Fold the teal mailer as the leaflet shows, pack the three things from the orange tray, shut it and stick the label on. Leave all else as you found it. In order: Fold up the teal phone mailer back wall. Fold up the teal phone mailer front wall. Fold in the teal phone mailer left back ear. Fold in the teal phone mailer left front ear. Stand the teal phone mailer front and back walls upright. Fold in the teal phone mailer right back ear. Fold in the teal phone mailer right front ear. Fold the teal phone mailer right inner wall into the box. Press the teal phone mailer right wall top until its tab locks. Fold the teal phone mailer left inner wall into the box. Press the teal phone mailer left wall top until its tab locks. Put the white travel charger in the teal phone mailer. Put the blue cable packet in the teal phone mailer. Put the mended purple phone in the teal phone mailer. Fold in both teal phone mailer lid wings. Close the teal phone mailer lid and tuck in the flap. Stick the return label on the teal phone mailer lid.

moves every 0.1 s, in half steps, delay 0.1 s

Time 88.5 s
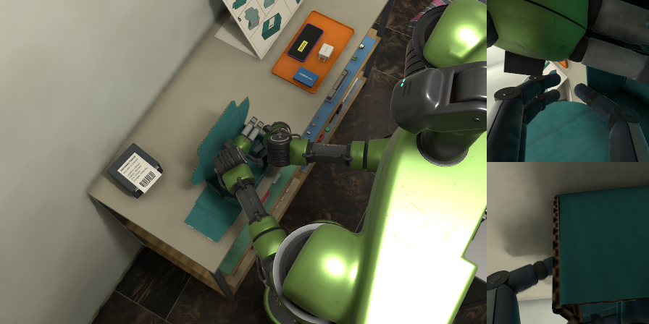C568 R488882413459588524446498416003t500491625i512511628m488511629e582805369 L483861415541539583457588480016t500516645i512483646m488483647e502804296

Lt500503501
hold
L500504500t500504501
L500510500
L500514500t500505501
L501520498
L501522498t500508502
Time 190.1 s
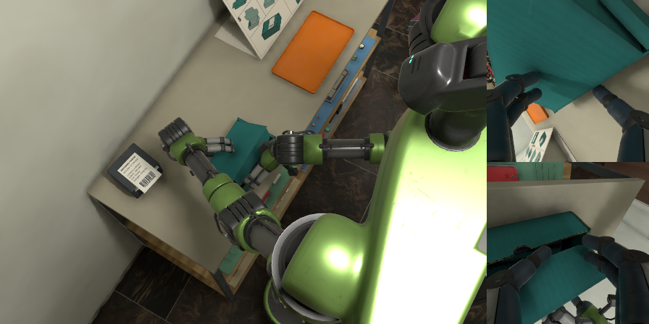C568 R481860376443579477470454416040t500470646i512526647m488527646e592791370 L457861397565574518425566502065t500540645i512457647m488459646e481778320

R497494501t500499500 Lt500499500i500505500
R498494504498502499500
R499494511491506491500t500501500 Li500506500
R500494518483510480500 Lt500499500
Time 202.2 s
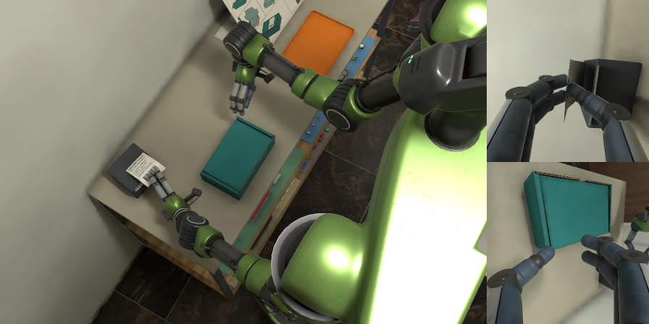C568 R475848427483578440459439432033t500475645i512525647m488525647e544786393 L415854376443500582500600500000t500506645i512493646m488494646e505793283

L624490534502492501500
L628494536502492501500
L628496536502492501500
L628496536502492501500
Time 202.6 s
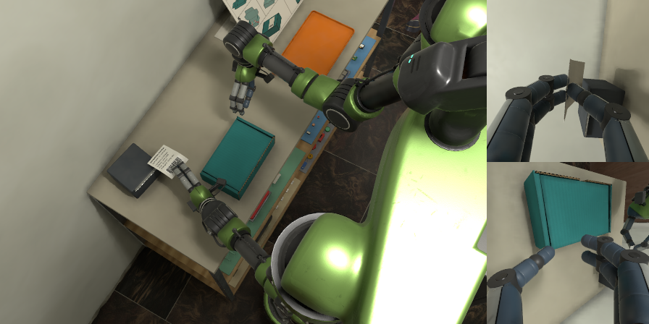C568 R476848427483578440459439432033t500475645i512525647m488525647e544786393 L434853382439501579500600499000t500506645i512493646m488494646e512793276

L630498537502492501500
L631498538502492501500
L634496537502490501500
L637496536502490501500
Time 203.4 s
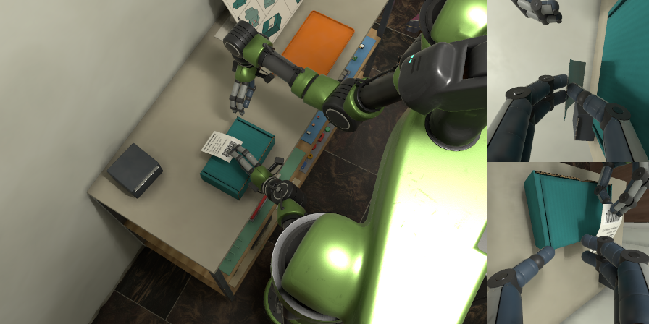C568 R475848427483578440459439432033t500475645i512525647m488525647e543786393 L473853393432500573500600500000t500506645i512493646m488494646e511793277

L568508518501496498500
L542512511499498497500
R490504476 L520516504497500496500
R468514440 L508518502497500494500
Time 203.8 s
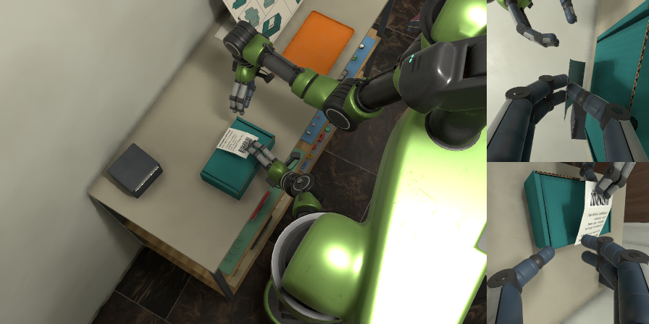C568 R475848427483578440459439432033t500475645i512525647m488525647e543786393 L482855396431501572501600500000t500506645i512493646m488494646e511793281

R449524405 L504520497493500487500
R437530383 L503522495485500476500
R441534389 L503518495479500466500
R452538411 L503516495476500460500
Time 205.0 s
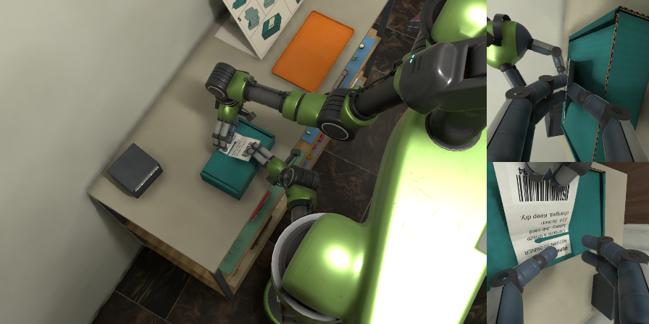C568 R462861404483578440459439432029t500479644i512525647m488525647e539786387 L483860395434529569526595484000t500507645i512493646m488494646e511793280

Rt500493502
Rt500492502
hold
Rt500490503 Lt500496498i500504498m500504498
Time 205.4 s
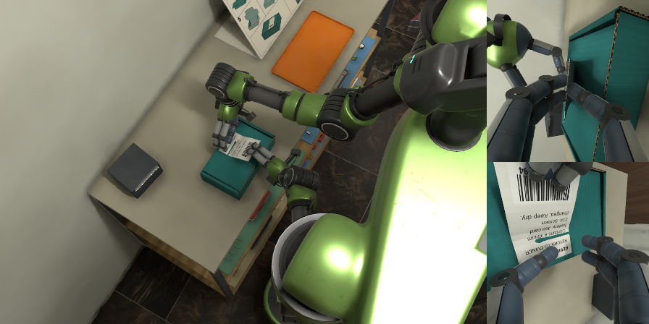C568 R462861404483578440458439432029t500479644i512525647m488525647e539786387 L482860395434529569526595485000t500507645i512493646m488494646e511793280

Rt500489503 Lt500499500i500501500m500501500
Rt500488503 Lt500502500i500498500m500498500
R502506496t500488503 Lt500503500i500497500m500497500
Rt500487503 Lt500504500i500496500m500496500
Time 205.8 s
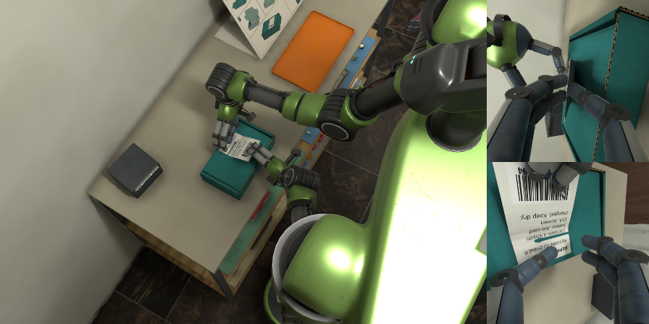C568 R462861404483578440459439432029t500478645i512525647m488525647e539786387 L483860395434529569526595485000t500509645i512492646m488493646e511793280

Lt500508500i500493500m500492500
Rt500486503 Lt500509500
Rt500485503 Lt500509500
Rt500484503 Lt500507501m500497500
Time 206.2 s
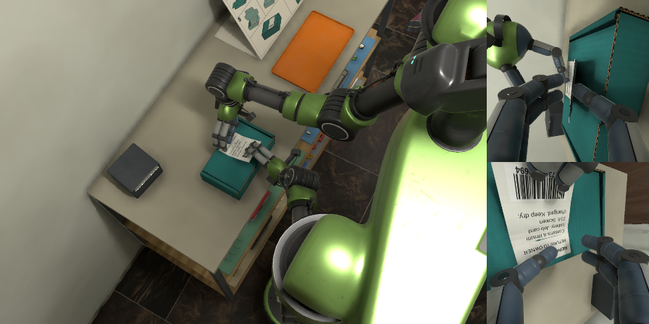C568 R462861404483578440459439432030t500478645i512525647m488525647e539786387 L483859395434529569526595485012t500515644i512485646m488486646e511793280

Lt500507502i500499501
Rt500483503
L501504498t500506502
Rt500483503 L500502500t500506502
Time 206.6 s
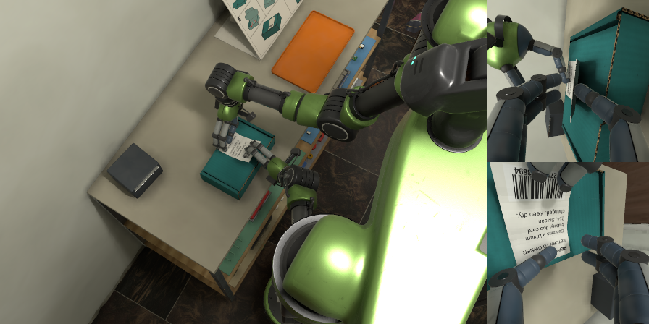C568 R462861403483578440459439432031t500477645i512525647m488525647e539786387 L483859395434529569526595485015t500517645i512484647m488484646e511793280

Rt500482503 L497498501
L496496503
Rt500481503 L496496503500500500500
L506498497t500504501i500499500m500499500
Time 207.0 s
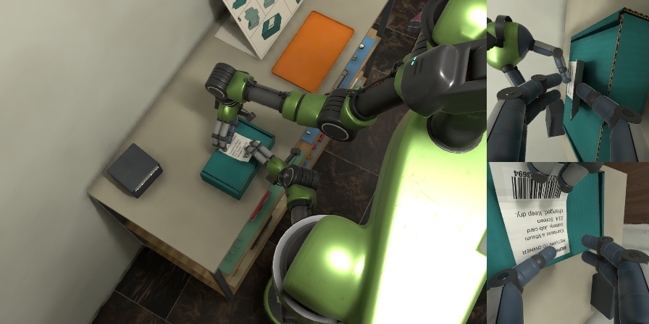C568 R462861403483578440459439432031t500477645i512525647m488525647e539786387 L482859396434529569526595485019t500520646i512484647m488484646e511793280

L521498486503500504500
Rt500480502 L538498475503500506500m500498500
L548498469505500507500t500501500i500499500
Rt500479502 L547496462505500507500t500499499i500497500m500498500
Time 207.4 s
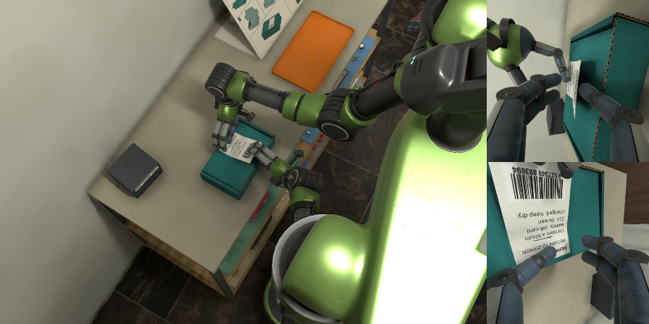C568 R462861403483578440459439432031t500476645i512525647m488525647e539786387 L487858393434527570524596486023t500523647i512483647m488483646e511793277

L537492456505500507500t500498499
R507502499 L515488438t500501499i500495500m500496500
R511488497t500479503 L489482417
R527482487 L467476401t500504500i500495500m500494501
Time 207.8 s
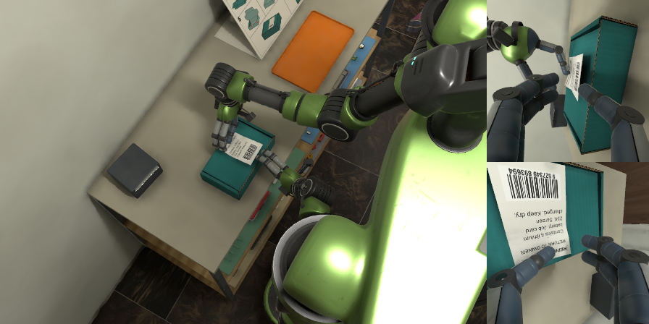C568 R462860403483578440459439432035t500473646i512525647m488525647e539786387 L490857384433524570521597488026t500523646i512479647m488480646e509793269

R552486471t500482502 L456472391
R562500465t500488501 L452470386t500505500i500494500m500494500
R552516471t500493500 L451470383
R530524482t500497500 L458474403501500503500
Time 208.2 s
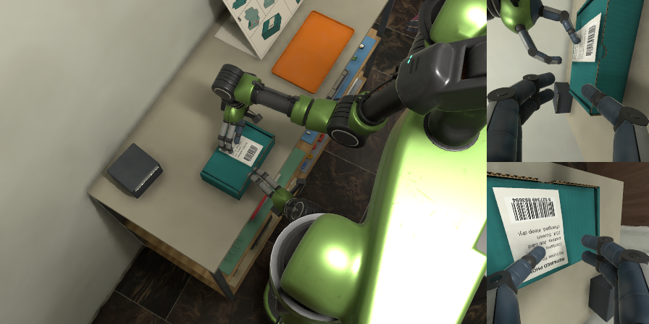C568 R468858400483579441459439432045t500463647i512525647m488525647e547789383 L483853367433524570522597487036t500527646i512474647m488474647e507789251

R516530491t500499500 L472484438
R510530494t500499501 Lt500501500
Rt500498501 L496498491
R507512490t500496502
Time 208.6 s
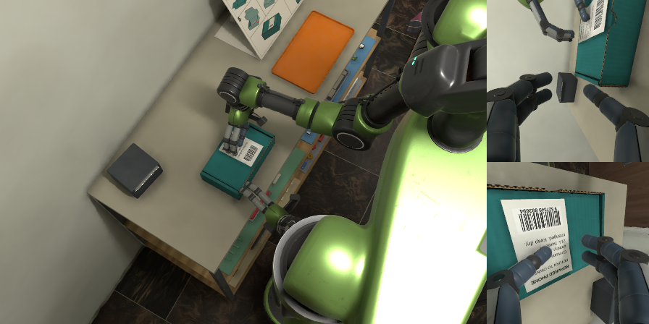C568 R470860400483579441459440431034t500473645i512525647m488525647e548790382 L479851359433523570521597488039t500529646i512472647m488473647e509786243

R510492485t500494502
R527484476
R550486465
R557496465
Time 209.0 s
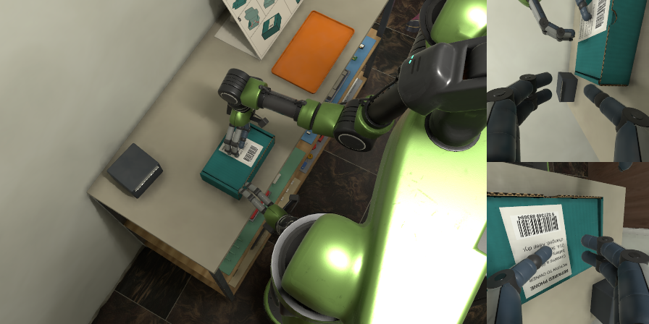C568 R472859397483579440459440432039t500469647i512525647m488525647e551791380 L479851359433523570521597488039t500529646i512472647m488473647e509787243

R544510473t500504499
R523520487t500506499
R509522496
R503518499t500503499
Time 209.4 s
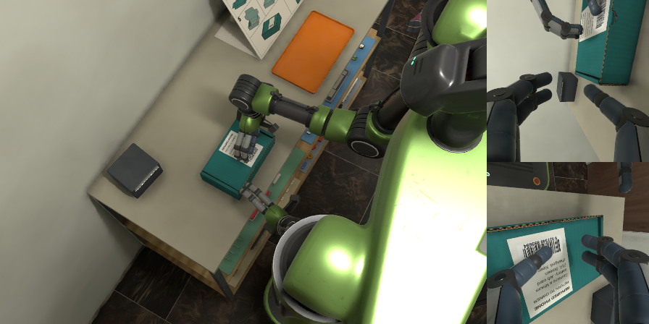C568 R478861394483578440459439432033t500475645i512525647m488525647e556792378 L480850359433523570521597488039t500529646i512472647m488473647e509786243

R501514498
hold
Rt500495502
Rt500494502
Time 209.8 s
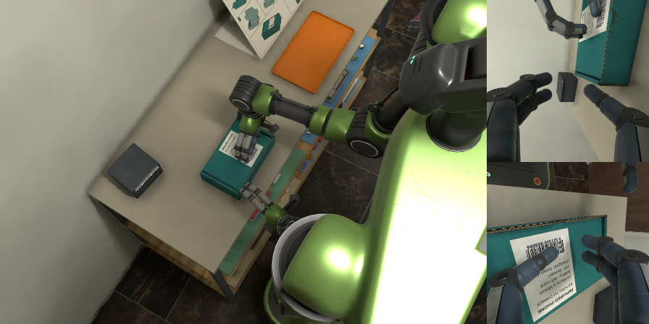C568 R478862394483578440458439432028t500479644i512525647m488525647e556792378 L479851359433523570521597488039t500529646i512472647m488473647e509786243

Rt500493503
Rt500492503
Rt500491503
Rt500490503
R500490496t500489503 L498496495t500502500i500497500m500497500
R500464496t500488503 L493492487
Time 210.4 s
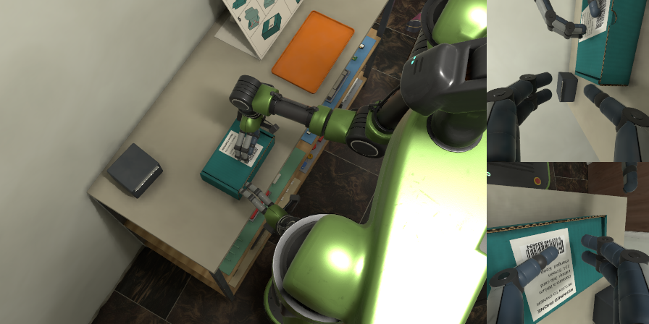C568 R478862394483578440459439432030t500478645i512525647m488525647e556792378 L479851359433523570521597488040t500529646i512472647m488472647e509786243

R508448506t500485502i500503500m500503500 L488488480t500505500i500495500m500495500
R523448526t500488501 L486486475
R536458544t500497499i500505500m500505500 L485486472t500505500i500495500m500495500
R546468554t500503499 L486486470
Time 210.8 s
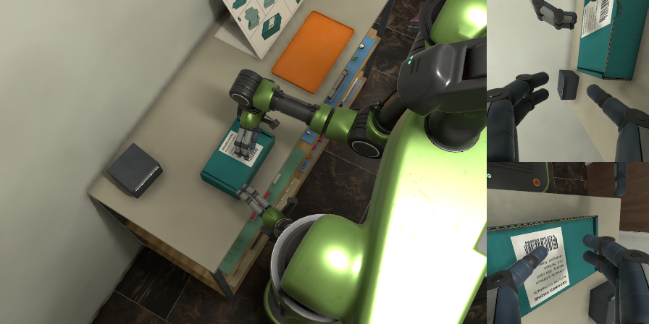C568 R480854397483578440459439432047t500464647i512528647m488527647e558792377 L477849356433524570521597487050t500534646i512467647m488467647e510785239

R548472559t500502499i500505500m500506500 L485484472t500505500i500495500m500495500
R548474559i500504500 L485486472
R547474561t500496500i500506500m500506500 L485484474t500505500i500495500m500495500
R548476559 L485486472m500496500
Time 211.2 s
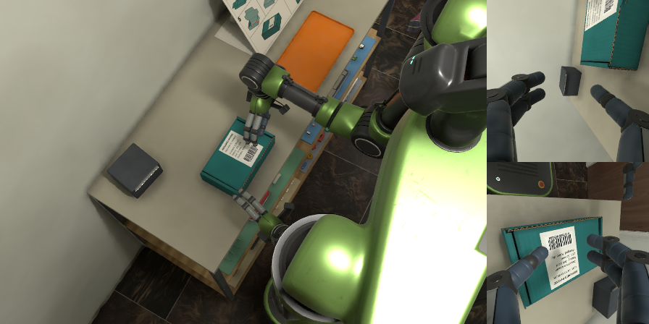C568 R487850406483578440459439432050t500465646i512533647m488533647e560792378 L475847352433523570521597487059t500539646i512462647m488463647e513783235

R548476559t500495500i500506500m500506500 L485486472t500505500i500495500m500494500
R550476560 L485486472m500496500
R550474560t500494500i500506500m500506500 L485486469t500505500i500495500m500495500
R550474560 L484484471t500504500
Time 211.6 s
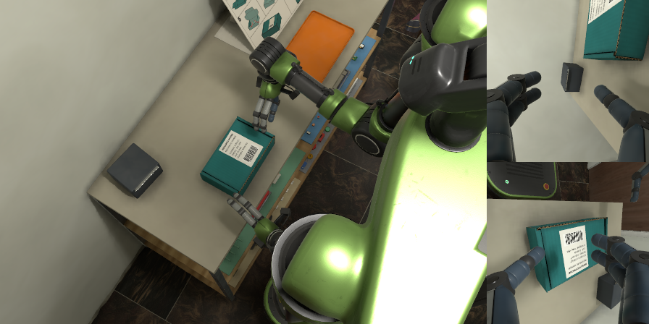C568 R495847416483578440459439433061t500460646i512538647m488539647e561792380 L472844347433523570521597488069t500544646i512458647m488458647e517781232

R548474559t500494500i500506500m500506500 L484484471t500505500i500495500m500495500
R548476559 L485484472
R548476559t500494500i500506500m500506500 L485484472t500505500i500494500m500494500
R547476561 L485486472m500496500
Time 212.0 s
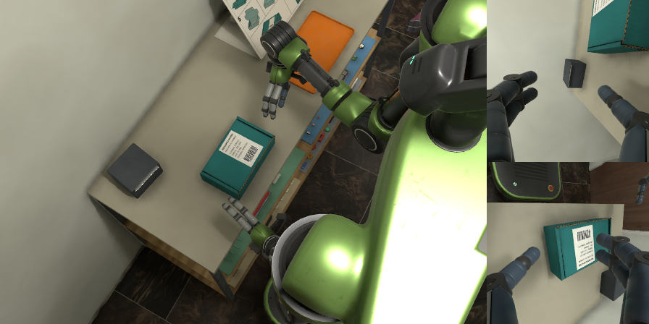C568 R502843425483578440459439432073t500454646i512544647m488544647e561792382 L469842343433523570521597487079t500548646i512453647m488453647e523778229

R541478551 L488488476
R528486533 L492492485
R515492515
hold
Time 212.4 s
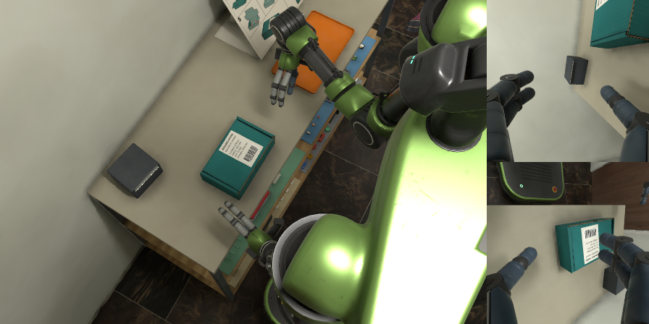C568 R507840432483578440459439432079t500451646i512547647m488547647e560792384 L468841340433523570521597488084t500551646i512450647m488450647e528777228

hold
hold
hold
hold
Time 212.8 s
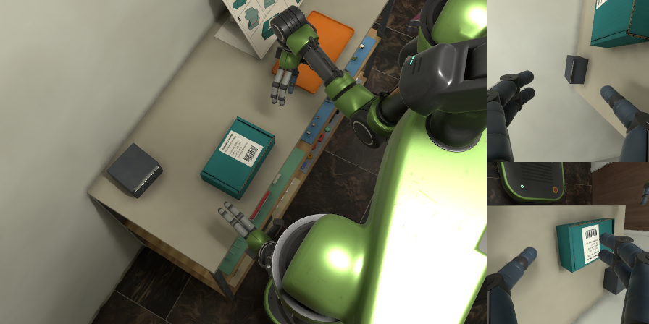C568 R507840432483578440459439432079t500451646i512547647m488547647e560792384 L468841340433523570521597488084t500551646i512450647m488450647e529777228

hold
hold
hold
hold
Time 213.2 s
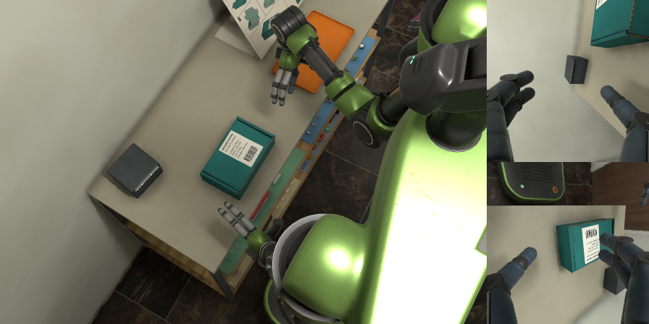C568 R507840432483578440459439432079t500451646i512547647m488547647e560792384 L468841340433523570521597488084t500551646i512450647m488450647e529777228

hold
hold
hold
hold
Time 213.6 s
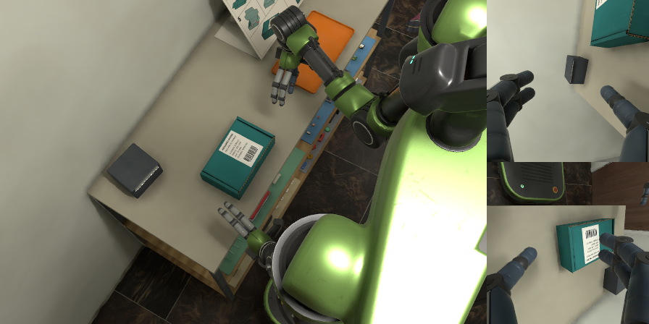C568 R507840432483578440459439432079t500451646i512547647m488547647e560792384 L468841340433523570521597488084t500551646i512450647m488450647e529777228

done
